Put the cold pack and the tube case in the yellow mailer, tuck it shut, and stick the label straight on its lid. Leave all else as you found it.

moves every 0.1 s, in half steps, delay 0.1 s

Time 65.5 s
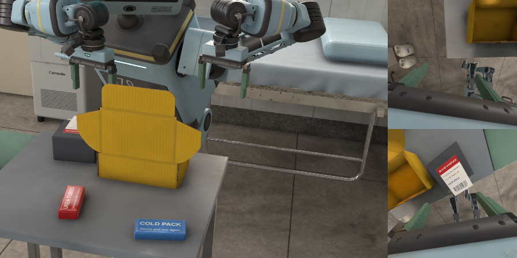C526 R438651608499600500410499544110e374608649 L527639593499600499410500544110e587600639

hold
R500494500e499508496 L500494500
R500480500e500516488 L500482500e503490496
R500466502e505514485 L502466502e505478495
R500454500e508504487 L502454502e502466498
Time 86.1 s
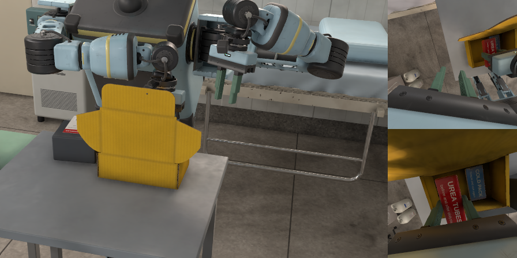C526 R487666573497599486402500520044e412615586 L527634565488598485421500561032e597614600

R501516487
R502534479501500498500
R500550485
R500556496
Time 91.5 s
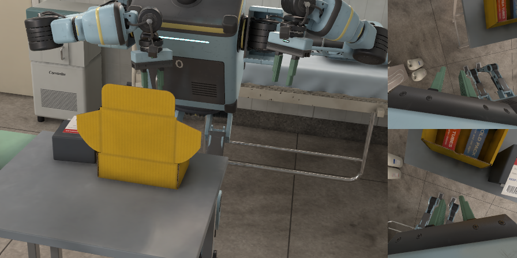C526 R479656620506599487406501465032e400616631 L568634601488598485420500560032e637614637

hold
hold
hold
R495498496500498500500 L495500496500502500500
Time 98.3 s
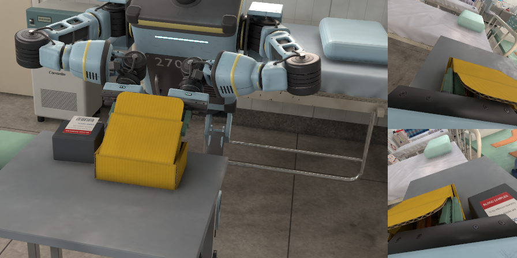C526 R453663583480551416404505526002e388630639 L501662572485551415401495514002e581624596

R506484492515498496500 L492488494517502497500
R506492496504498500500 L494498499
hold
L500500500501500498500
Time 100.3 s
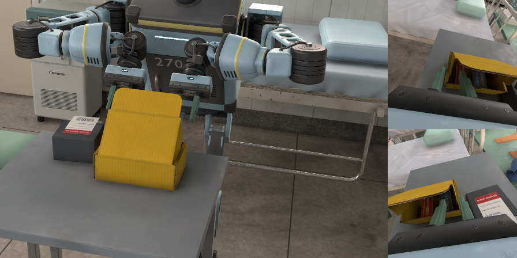C526 R455656590484561422402498519030e388623639 L503656580484562423402501521033e583617597

R414476501526494496500 L573486463543496502500
R410468502527490499523 L566490450553500508489
R434446506521476516500 L536498439559508520500
R470420509513462534528 L504502436561516529500
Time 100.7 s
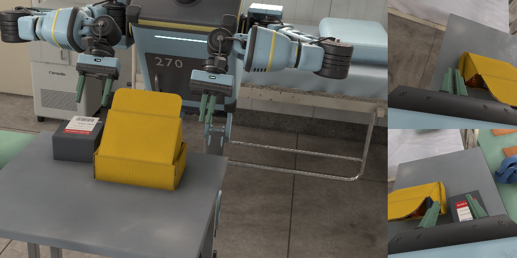C526 R436650590488574434401496513069e373618654 L517653570482583447402491519007e601615603

R502414510505454544500e510440502 L489502436559518535500
R525420507499452546523e520440489 L484502438554518535493
R544432504495458541500 L476504446548516534500
R556448501494466534500 L470506449543514530500
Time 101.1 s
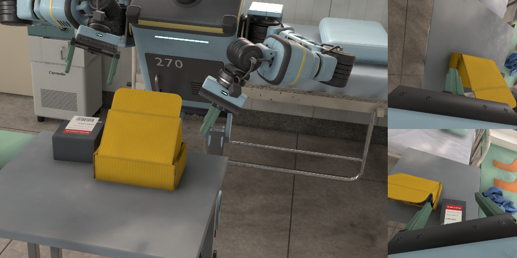C526 R438632592487572432409465479107e373606657 L515653556455589489411458519000e603621604

R565462496495472526503 L462512453537512525500
R582478488496482518500 L442524457530510520500
R597496484495490511500e579470435 L425534462522508514500
R604508483496496505500e588476434 L414544471512504507500
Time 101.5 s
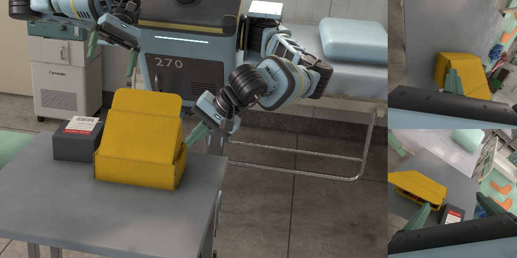C526 R455625591487568427422448466110e384598647 L504657546440578516422438513000e587627598

R599514483496500500500e588486440 L411550483
R583512484496500500500 L424552495
R563510491 L442556503498498499500
R533504495 L460554506
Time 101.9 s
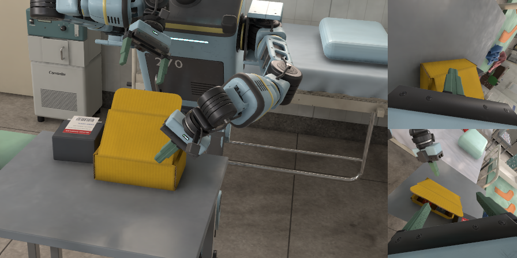C526 R474627587487565425423446467110e403594634 L487667543438576519424436512000e566631595

R510502498 L472544509
L485524504
hold
hold
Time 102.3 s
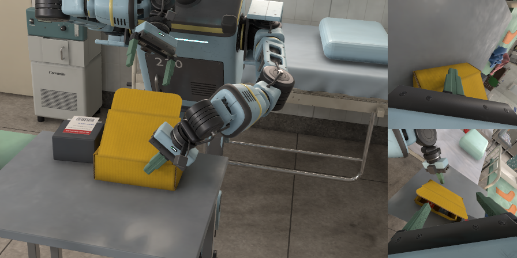C526 R477628586487565425423446467110e407594632 L482675544439577519424436512000e562635596

hold
L500500500
R499504497 L500500504e507494499
R498514486498502499500 L504504515
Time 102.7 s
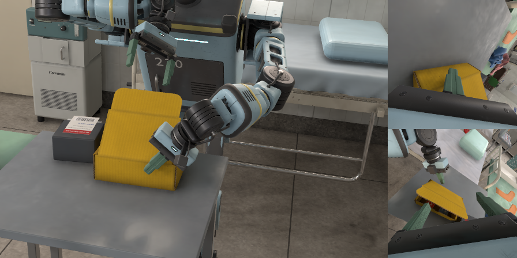C526 R477628586487565425423446467110e407594632 L482675545438577518424436512000e562635596

R496524474 L508508521500502500500
R496524474497502501500 L505508513
R497516483 L500502504
R499516497
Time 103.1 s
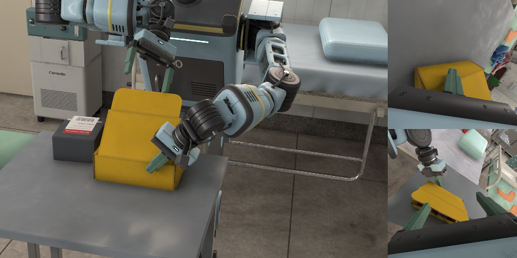C526 R476632582486564424422446468110e407597631 L483676547439577519424436512000e566636596

R498520504497500501500
R499524506495500502500
R499524506495502502500
R498528504
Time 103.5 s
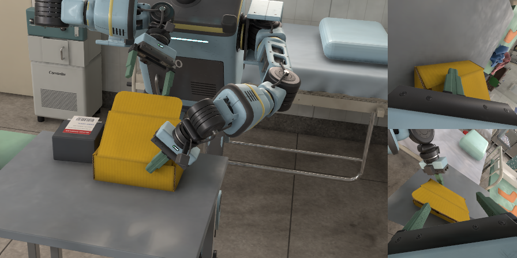C526 R477635584488563423422446468109e407599631 L483676547438577518424436512000e566636596

R497534501
R497540497e507510494
R497542492
R495544487
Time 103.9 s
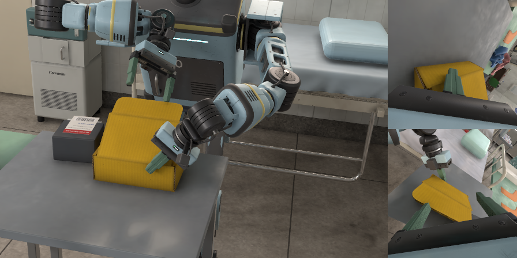C526 R478641587489563423422446467110e407601630 L483676547438577517424436512000e566636596

R493546482
R494542480
R494538480
R493536477502504501500
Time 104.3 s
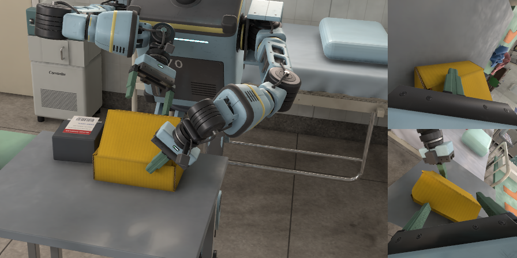C526 R477650584487563423422445468110e407606628 L483676547438577518424436512000e566636596

R493532475506502501500
R494528473513502499500
R496526474519502496484
R502522481524500495500e503504499 Le498500499
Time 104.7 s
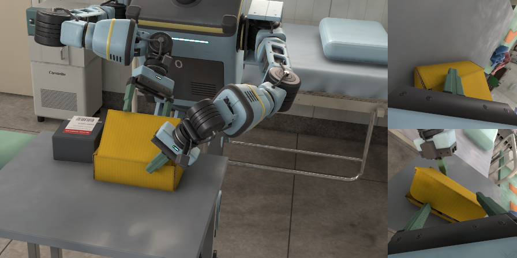C526 R476657579487569429422449465110e407610628 L483676547439577518424436512000e566636596

R506518487526500496500
R505508493
R503504497505502498500
hold
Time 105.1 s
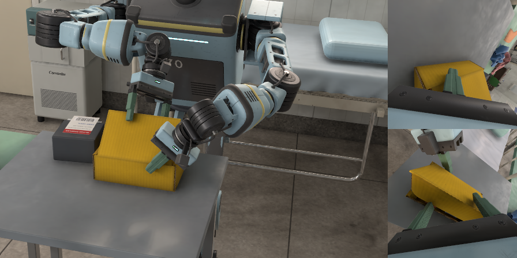C526 R477659577489578439421456458094e408611627 L483676547439577518424436512000e566636596

R501500498500500500500
hold
hold
hold
R499506493514502498500
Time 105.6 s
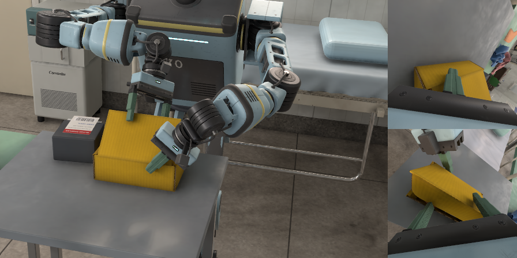C526 R477660577489579440421457457094e408611627 L483676547439577518424436512000e566636596

R499510488531502494506
R497512488538502493500
R494512489541500492508
R491512490543500493500
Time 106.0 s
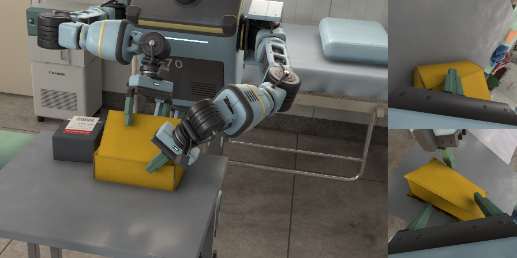C526 R477661575492589456419468451100e409613627 L483676547439577518424436512000e566636596

R491512490540500494500
R494518493528502495500
R497526497517502497500
R499526506497502501500e492506503
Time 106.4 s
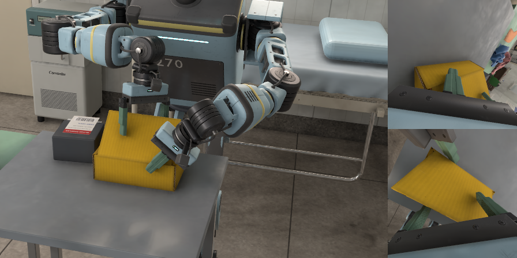C526 R475664574497598482418487444109e412616625 L483676548439577519424436512000e566636596

R500524515483500503500e479500508
R496520520487486505500e476502509
R490514522498472505500e479502508
R486510522507464505500
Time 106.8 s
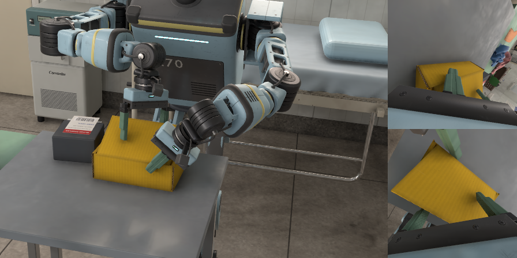C526 R475668576495597476421482441109e410616626 L483676548439577519424436512000e566636596

R486512522513462506500
R486518522515464505500
R486524518514470504500
R490530513510482502500
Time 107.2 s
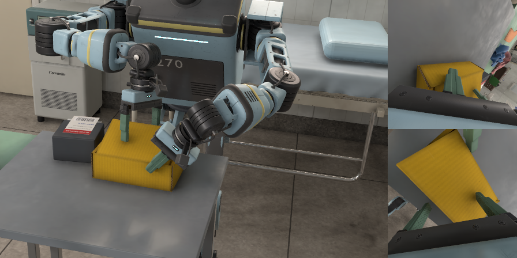C526 R473670580497598481441483421108e406617627 L483676548439577519424436512000e566636596

R494530508506490501500
R496524505
R497518501 L500500500
R497512501503502499500
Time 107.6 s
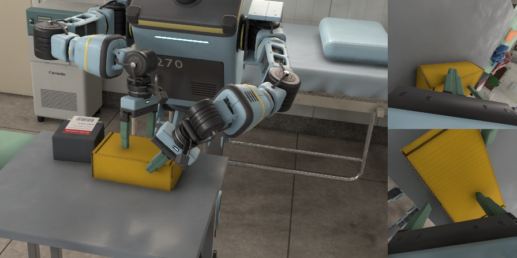C526 R471675582497599485450486415108e405620628 L483676548439577519424436512000e566636596

hold
hold
R497484501 L507478488
R495458502 L514454478
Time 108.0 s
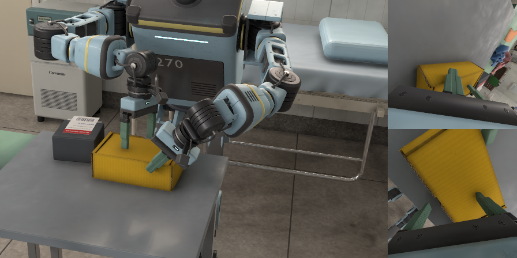C526 R471675582497599485450485415108e405620628 L483676548439577519424436512000e566636596

R485434504e490462507 L523436484
R474430508e478460514 L528432497
R467440510e472468518 L527438503
R470460509 L518454508
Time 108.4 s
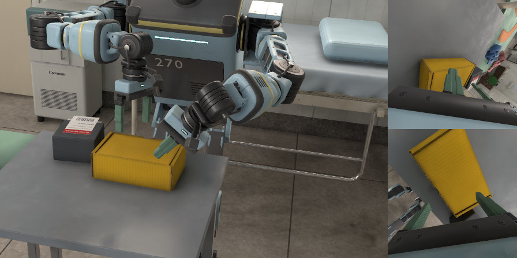C526 R467662583498599486449487415108e403614629 L488662545438577519424436512000e568630595

R481482504 L511478505
R496494500
hold
hold
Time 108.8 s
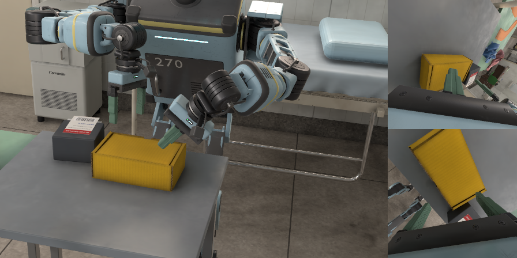C526 R464658584498599486449487415108e399611632 L490657546439577519424436512000e571627595

R500500500 B499500500
B491500498
B476500495
B461501492
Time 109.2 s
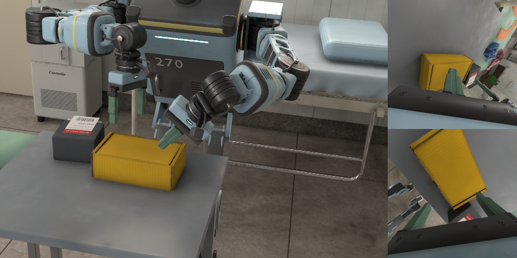C526 R464659586498599487449487415108e400611633 L490658547439577520424436512000e571627596

B452502491
B451502491
B457501492
B471500494
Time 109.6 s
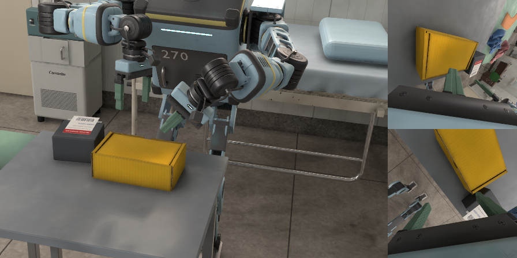C526 R466658608497599486446487417108e402611654 L490657569439577521425436515000e572627613

B488500497
hold
hold
hold
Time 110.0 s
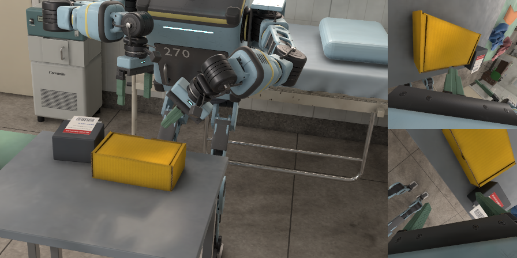C526 R466658613497599486446487417108e403611663 L490658574439577521425436515000e573627620

hold
hold
hold
hold
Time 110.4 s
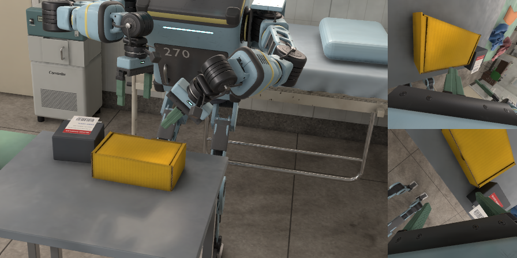C526 R466658613497599486446487417108e403611663 L490657574439577521425436515000e573627619

R477502510487492506488 L519502486494504487500
R451506519471482512462 L540502469486508471500
R427508527457474517500 L557500454478512457500
R411510534446470522460 L570504444476514447500
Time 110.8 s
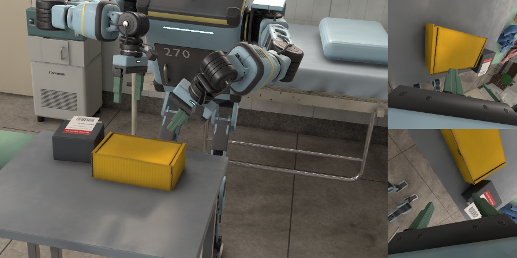C526 R459659616493596472455471416084e397611667 L496658569452586518417449522000e570624619

R405508538441466524467 L575502442476514445500
R410508537443466525464e406526622 L572498443476514447500
R422514527450470523500e422534620 L557496454480512458500
R438522514458476518500e446542603 L540496469486508471500
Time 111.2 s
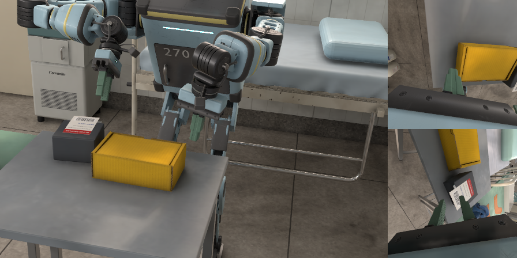C526 R439661623490573432483432429027e376615689 L512658557490599505408489537000e556614621

R464532494477486510500e476534555 L520500482491504484500
R487534478 L507502492
R497520480
R500508494500500500500
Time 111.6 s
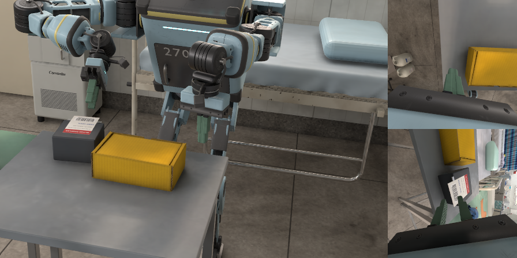C526 R432668622493562422494421438026e370623702 L516658554500600500408500540000e549612623

hold
hold
R495512485
R490522470500500500497
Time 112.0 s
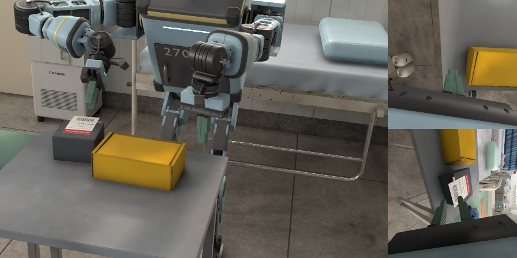C526 R432668621493562422494421439026e370623702 L516658554500600500408500540000e549612623

R491522468
R496516473500500500494
R498508478
R498502482500500500480
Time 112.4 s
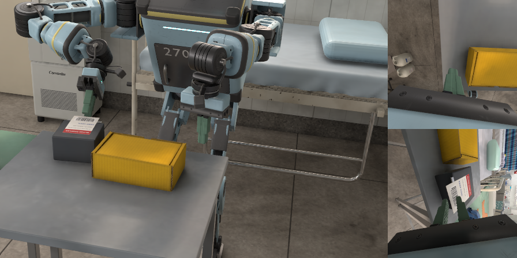C526 R431672615493562422494421438020e371625700 L516658554500600500408500540000e549612623

R498500488
hold
R499508497
R499508497500500500500
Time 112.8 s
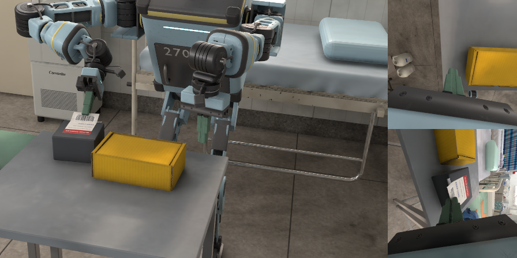C526 R430671613493561421495421439003e371625699 L516658554500600500408500540000e549612623

R499492497496500500500
R498472499491500501500
R499454502489500500500e496482509
R503432503487500501500
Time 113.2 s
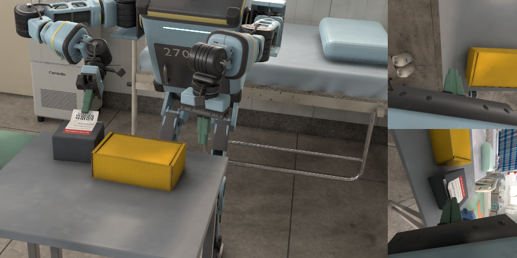C526 R430667612493556418495417444000e371625699 L516658553500600500408500540000e549612622

R509430499487500501500
R521434485487502501500
R548462461488506502500
R572490443491508501500e558498396 L496502499500502500500
